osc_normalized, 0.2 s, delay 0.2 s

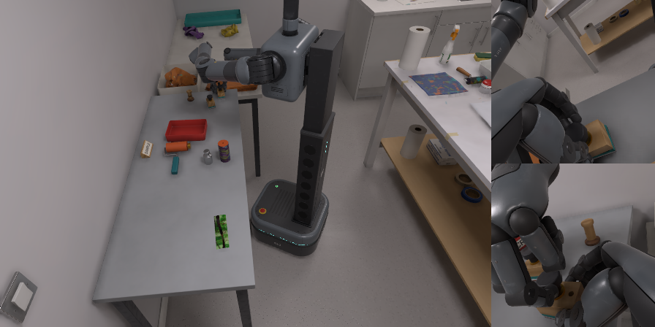R 538 -152 909, -50 65 -57, 80 61 0, 34, tips 17 17 124, 25 67 125, 6 68 124, -14 43 56. L 521 -140 951, 1 0 -100, 70 72 0, 25, tips 17 -24 123, 25 -65 124, 6 -65 124, -14 -42 57. Base. Camera -394 1221 1873, 36 -62 -69, -89 -45 -6

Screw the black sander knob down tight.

[0.000, 0.000, 0.000, 0.000, 0.000, 0.000, 0.60, 0.000, 0.000, 0.000, 0.000, 0.000, 0.000, 0.000, 0.000, 0.000, 0.000, 0.000, 0.000, -0.002, -0.002, 0.001, 0.009, 0.003, 0.184, 0.41, -0.002, 0.008, 0.002, 0.000, -0.008, 0.001, 0.000, -0.010, 0.002, 0.000, 0.000, 0.000, 0.000, 0.000, 0.000]
